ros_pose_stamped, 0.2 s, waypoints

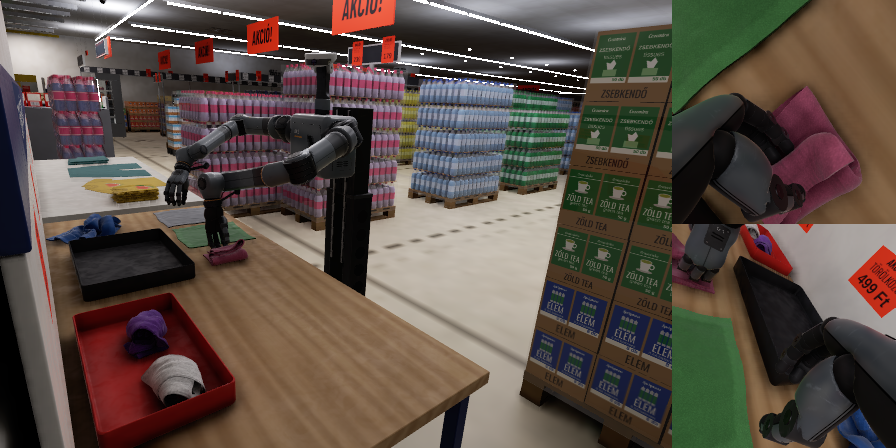R 576 -243 130, 11 13 -99, 62 77 17, 45, tips 17 16 124, 26 78 125, 6 78 124, -15 78 121. L 528 114 51, 1 76 -65, 1 65 76, 33, tips 17 -22 123, 26 -72 124, 6 -72 125, -15 -72 121. Base. Camera 1008 1384 537, -58 -76 -29, -80 60 4
right_pose: {position: {x: 0.5765, y: -0.2428, z: 0.1305}, orientation: {x: 0.332, y: 0.939, z: 0.081, w: 0.029}}
right_gripper: {position: 0.0450}
right_thumb: {thumb_x: 0.0169, thumb_y: 0.0161, thumb_z: 0.1237}
right_index: {index_x: 0.0263, index_y: 0.0776, index_z: 0.1249}
right_middle: {middle_x: 0.0056, middle_y: 0.0776, middle_z: 0.1245}
right_ring: {ring_x: -0.0154, ring_y: 0.0782, ring_z: 0.1213}
left_pose: {position: {x: 0.5277, y: 0.1140, z: 0.0507}, orientation: {x: 0.008, y: 0.909, z: 0.416, w: 0.001}}
left_gripper: {position: 0.0332}
left_thumb: {thumb_x: 0.0166, thumb_y: -0.0222, thumb_z: 0.1232}
left_index: {index_x: 0.0258, index_y: -0.0718, index_z: 0.1244}
left_middle: {middle_x: 0.0056, middle_y: -0.0720, middle_z: 0.1245}
left_ring: {ring_x: -0.0148, ring_y: -0.0719, ring_z: 0.1214}
base: {forward: 0.0000, left: 0.0000, turn_left: 0.000}

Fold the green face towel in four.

right_pose: {position: {x: 0.5764, y: -0.2426, z: 0.1306}, orientation: {x: 0.332, y: 0.939, z: 0.081, w: 0.029}}
right_gripper: {position: 0.0449}
right_thumb: {thumb_x: 0.0168, thumb_y: 0.0162, thumb_z: 0.1237}
right_index: {index_x: 0.0264, index_y: 0.0774, index_z: 0.1249}
right_middle: {middle_x: 0.0056, middle_y: 0.0778, middle_z: 0.1244}
right_ring: {ring_x: -0.0155, ring_y: 0.0782, ring_z: 0.1213}
left_pose: {position: {x: 0.5271, y: 0.1144, z: 0.0522}, orientation: {x: 0.007, y: 0.912, z: 0.410, w: 0.002}}
left_gripper: {position: 0.0429}
left_thumb: {thumb_x: 0.0166, thumb_y: -0.0174, thumb_z: 0.1232}
left_index: {index_x: 0.0263, index_y: -0.0761, index_z: 0.1244}
left_middle: {middle_x: 0.0056, middle_y: -0.0762, middle_z: 0.1245}
left_ring: {ring_x: -0.0153, ring_y: -0.0761, ring_z: 0.1214}
